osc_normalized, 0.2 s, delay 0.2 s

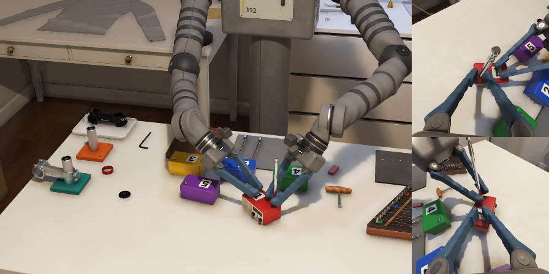R 707 99 68, 23 79 -56, 96 -28 0, 9. L 729 157 71, 41 -49 -77, -77 -64 0, 15. Camera 1902 356 1002, -81 -26 -53, -29 96 -4

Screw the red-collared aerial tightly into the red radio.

[0.000, -0.001, 0.000, 0.000, 0.000, 0.000, 0.85, -0.031, 0.015, 0.004, 0.000, 0.000, 0.000, 0.76]
